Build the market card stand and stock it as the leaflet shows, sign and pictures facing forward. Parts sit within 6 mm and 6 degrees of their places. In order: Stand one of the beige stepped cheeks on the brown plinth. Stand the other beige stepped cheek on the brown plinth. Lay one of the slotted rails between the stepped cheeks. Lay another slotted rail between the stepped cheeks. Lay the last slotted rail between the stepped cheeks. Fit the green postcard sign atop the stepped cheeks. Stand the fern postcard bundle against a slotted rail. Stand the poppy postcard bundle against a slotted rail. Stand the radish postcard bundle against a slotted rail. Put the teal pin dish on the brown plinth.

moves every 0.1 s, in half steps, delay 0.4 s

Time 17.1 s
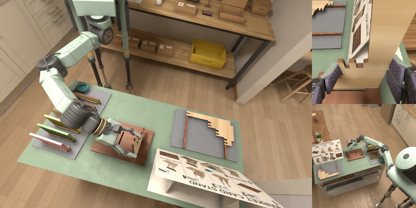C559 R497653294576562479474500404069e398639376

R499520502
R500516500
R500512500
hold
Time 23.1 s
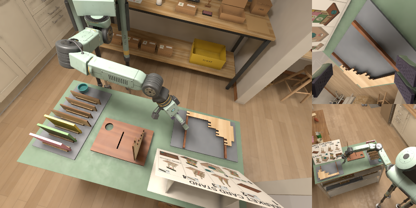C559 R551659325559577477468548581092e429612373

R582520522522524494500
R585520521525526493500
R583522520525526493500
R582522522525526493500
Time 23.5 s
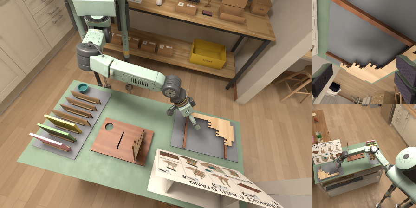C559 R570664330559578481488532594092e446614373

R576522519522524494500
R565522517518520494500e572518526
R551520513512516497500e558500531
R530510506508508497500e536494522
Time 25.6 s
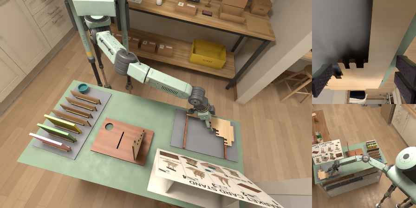C559 R601684338560579487522500598092e482627381

hold
hold
hold
R500496500
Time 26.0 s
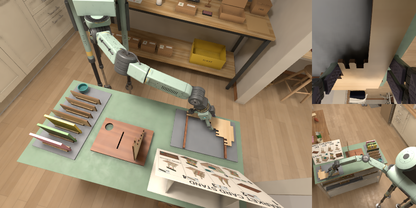C559 R601684338560579487522500598070e482627381

R500476500
R497456501497498501500
R476454496490490502500
R454462491483482504500
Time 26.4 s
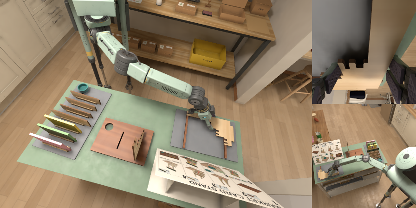C559 R601684338560579487522500598069e482627381

R438466487476476505500
R439472489478476506500
R459484494485484505500
hold
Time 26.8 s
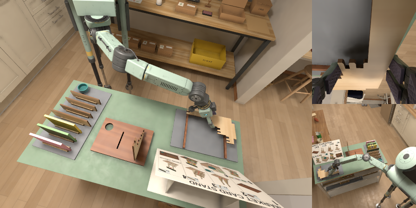C559 R598676337560579485517505598069e480622381

R502500501500500500500
hold
hold
hold
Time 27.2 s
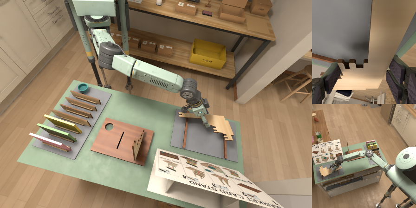C559 R587671335559579483503519598069e467615377

hold
R499500497
hold
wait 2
R471486496490490502500
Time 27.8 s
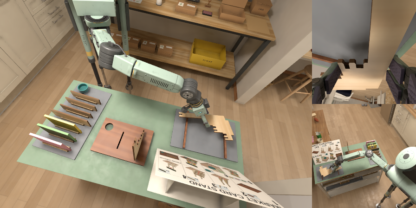C559 R588671335559579483503519598069e467615377

R443474491479478504500
R429468487473474506500
R433472489475474507500
R433474489475472507500e432488491
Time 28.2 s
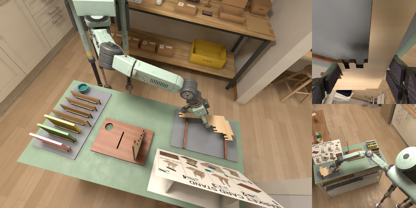C559 R588671335559579483503518598069e467615377

R432474486475472507500e427508487
R432474486475474507500e425524483
R434474487475474507500e426526486
R436474488476474505500e431514494
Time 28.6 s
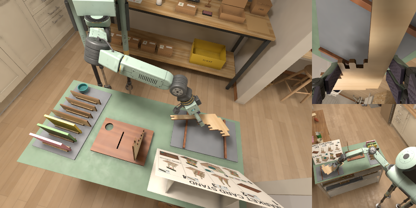C559 R574665333559578480485536592069e453608376

R436474488476474505500e434502502
R436476486475474507500e439498507
R438478487475474507500e442500508
R438480487473474506500e440504509
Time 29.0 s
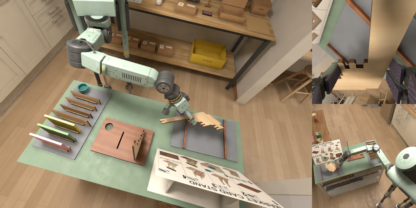C559 R559660330560577477465551579069e437611373

R441480486473474506500
R442482484475474507500
R443482485476474505500
R445484485476474505500
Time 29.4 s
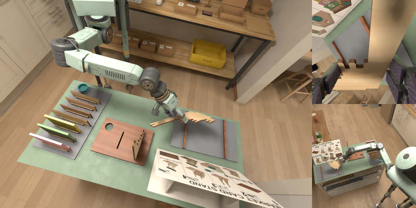C559 R545654328561575474448562559069e423611374

R444484483473474506500
R448486484475474507500
R448488484475474507500
R451490483476474505500
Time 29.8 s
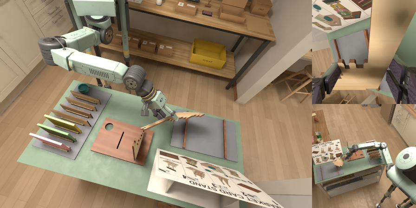C559 R532650325563573472436569534069e410613377

R451490483476474505500
R453490482473474506500
R455492483473474506500
R455494483475476507500
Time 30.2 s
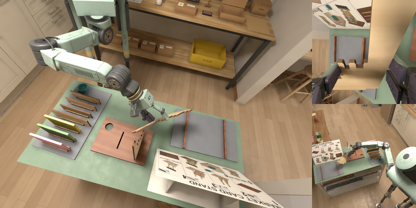C559 R520647321565570471428569506069e400617379

R456494481476476505500
R458496480476474505500
R458498480475474507500
R460498481475474507500
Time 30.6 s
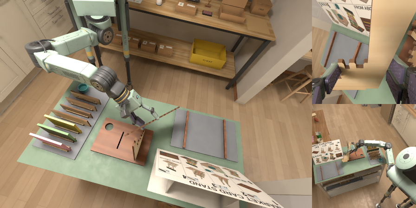C559 R509645317568568471426564478069e393623381

R458498480473474506500
R460498481473474506500
R460500481473474506500
R461502479473474506500
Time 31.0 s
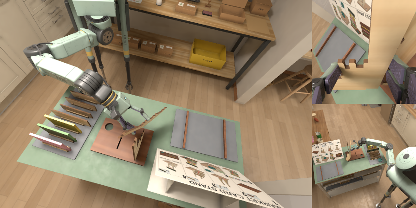C559 R500644313570566472430554453069e388629383

R460504481475474507500
R460502481476474505500
R460504481475474507500
R461508479475474507500
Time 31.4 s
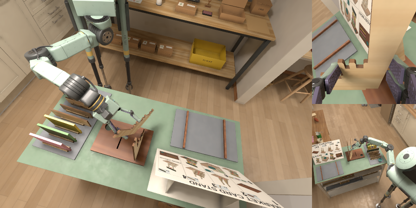C559 R491644309572564473440539430069e385635384

R461512479475474507500
R466516483476476505500
R469518485479480504500
R479526489486486503500
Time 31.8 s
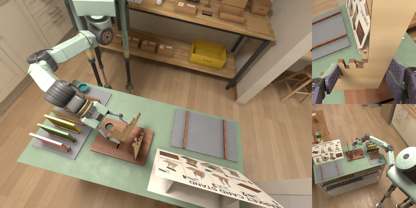C559 R482644305574562476454522414069e384641385

R488532493492492503500
R494522498
hold
hold
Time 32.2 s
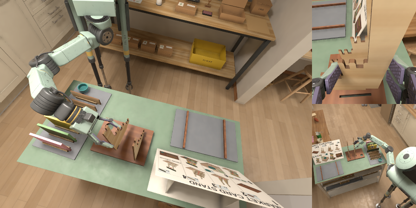C559 R474648301576561478470503405069e383646385

hold
R503506499
R503510499500498500500
R502514501
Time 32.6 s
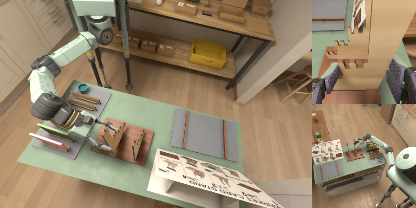C559 R472652300576562479473500404069e383648385

R500516500
R500518500
R500520500
R500518500
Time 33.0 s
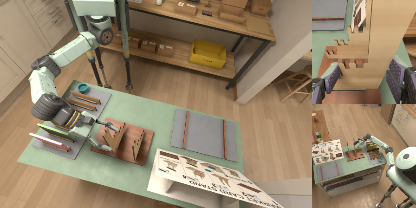C559 R473653300576562479474500403069e383649385

R500512500
R500506500
hold
hold
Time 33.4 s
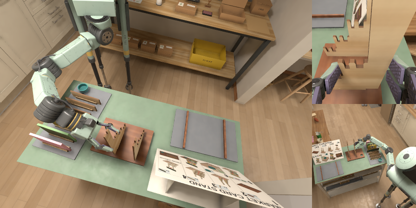C559 R473657300576562479474500403069e383651385

R500502500500500500518
hold
hold
hold
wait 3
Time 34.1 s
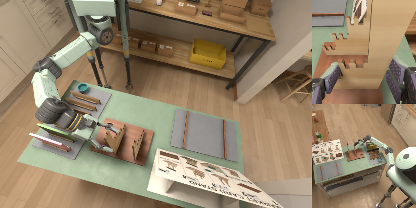C559 R473659300576561479474500403069e383652386

hold
hold
hold
R490494502
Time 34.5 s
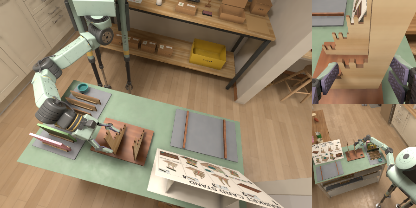C559 R473659300576562480474500403080e383652386

R475486507
R461480516
R450480531501500503500
R443488547501500503460
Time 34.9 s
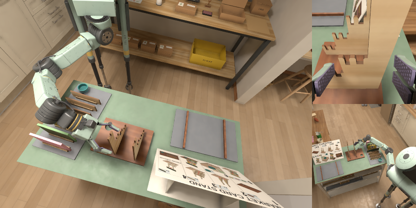C559 R473659300576562480474500403087e383652386

R441500562502500505460
R439508572501500507460
R439512578503502508460
R442514580504502506460
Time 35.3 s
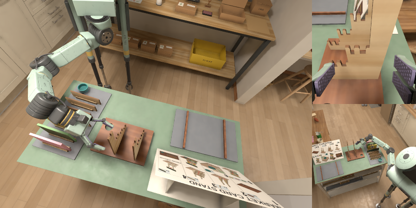C559 R465656304576562479474500404087e378651390

R446516581503500508460
R448516582503498508468
R451516586504500506500
R454518587504500506500
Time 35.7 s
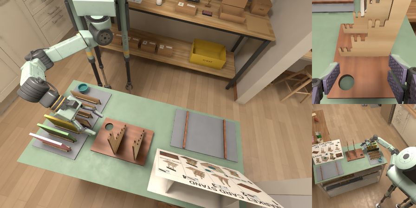C559 R452656319572566479472499404069e365654403

R459520587502500505500
R461518586502500505500
R464518585504498506500
R468518575504498506500
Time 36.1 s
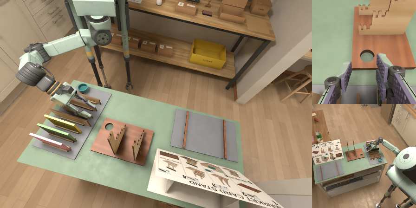C559 R440660338569570479471500404033e356657420

R473518563
R482514542501500503500
R492506518
hold
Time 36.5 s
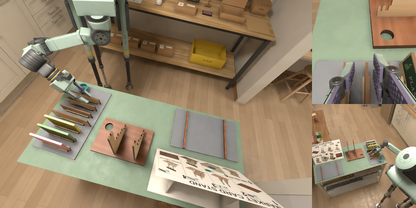C559 R431664357566573479471499404028e351662438

hold
R500518500502498501500
R500536500
R500542500
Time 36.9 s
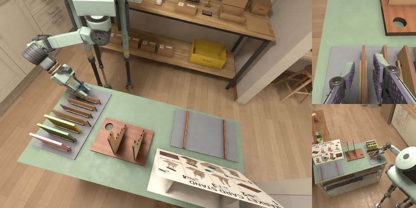C559 R427666366564574479470499405028e350665448

R498540499
R500530500
R500522500
R500510500
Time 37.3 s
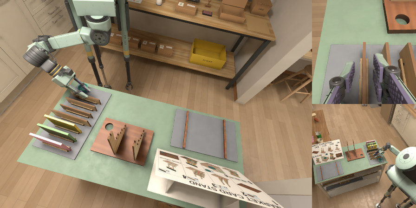C559 R427670366564574481471500404028e350667448

hold
R500500500500500500472
hold
hold
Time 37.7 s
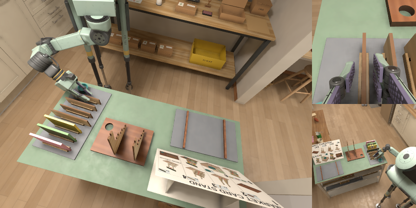C559 R427677366564574481471500404028e351672450

hold
hold
hold
hold
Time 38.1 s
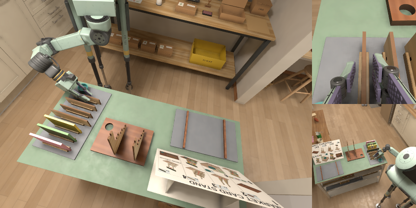C559 R427678366564574481471500404023e351672450

hold
R500496500
R501480498
R507462494
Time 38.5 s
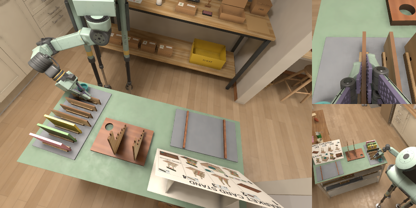C559 R427678366564574481471500404005e351672450

R529456482
R555460467
R570464458
R579462453
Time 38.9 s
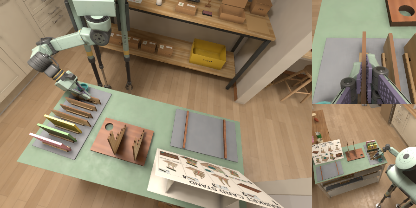C559 R427676366564574481471500404005e351671450

R582464450
R580466449499500497500
R582468450499498497500
R582472450
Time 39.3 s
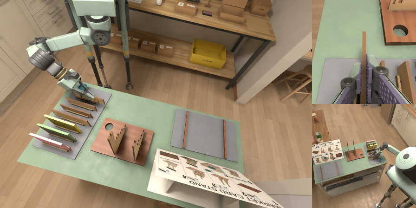C559 R438667359564575481472500404005e351662436

R585476447
R584482445
R583492444498500499500
R585498443
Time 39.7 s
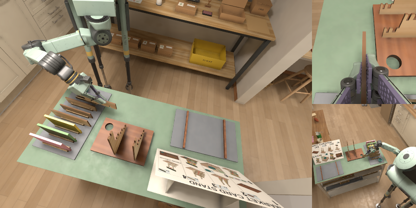C559 R456659348564574482473501404005e357652416

R583508444500500500500
R580514445
R572522448498500499500
R557526457
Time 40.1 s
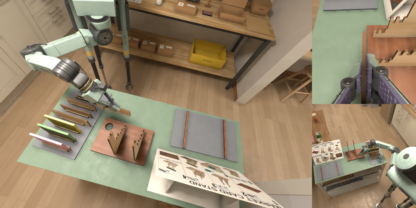C559 R474655336565574482473501404005e369644398

R536532472498500499500
R517534485
R507524494500500500500
R501508498
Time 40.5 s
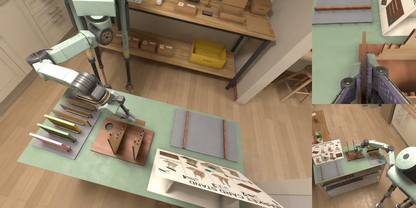C559 R492658325565575483474501403005e383642385

hold
hold
hold
R500510500
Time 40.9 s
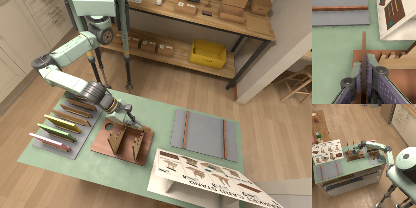C559 R498664320565574483474500403005e388644382

R500518500
R500522500500498500500
R500522500
R500520500
R500518500
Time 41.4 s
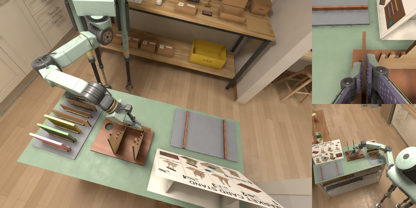C559 R498665320565574483474500403005e388644382

R500520500
R500522500
R500518500
R497512501
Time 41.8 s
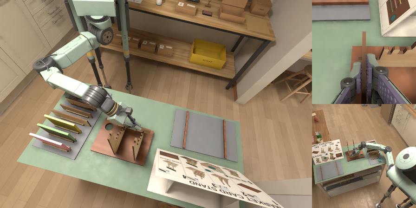C559 R498669320565574484475500403005e387647382

hold
R500502500
hold
hold
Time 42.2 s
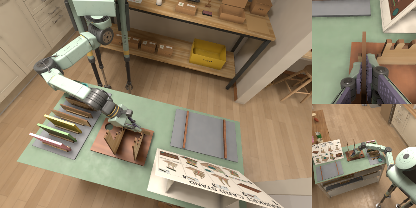C559 R498674320565574484475500403005e387649382

hold
R500502500500500500510
R500502500500500500509
hold
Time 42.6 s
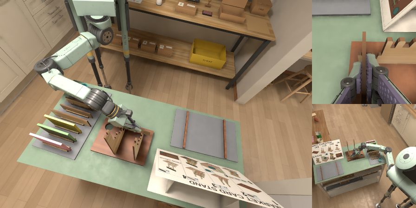C559 R498674320565574483475500403005e387650383

hold
R500496500
R496482500
R490464502
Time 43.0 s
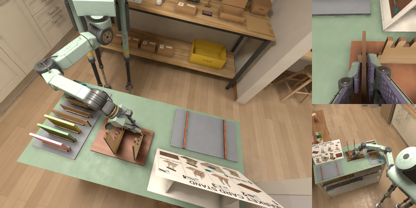C559 R497675320565574483475500403014e387650383

R478448506
R467440512
R446440519500502500500
R429448524
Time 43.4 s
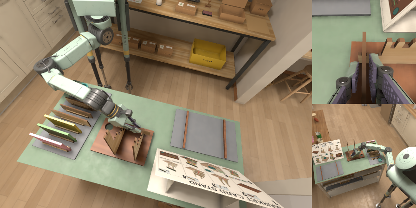C559 R497673320565574483475500403015e387649383

R417460528
R413472531500500500513
R410482533
R407488534502500501500
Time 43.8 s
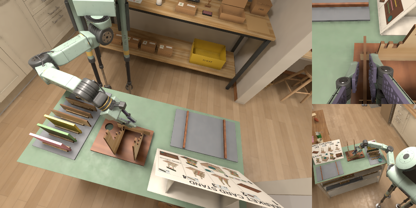C559 R490661323565574483474500403015e382644386

R409494535502502501500
R411500536
R412508539
R412516543
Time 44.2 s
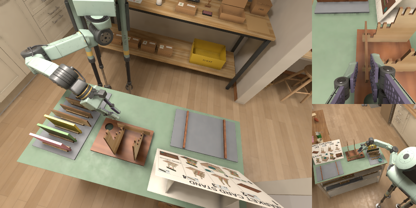C559 R471654330565574482473499404022e369643397

R416524545502500501500
R419532548502502501500
R428538548
R436542544
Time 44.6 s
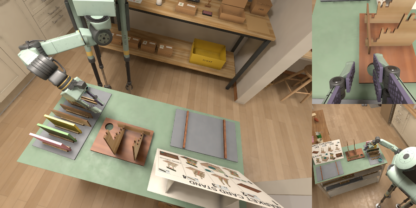C559 R451653338564574481472500404028e359648412

R445540537
R458532528502500501500
R478518517
R493506506
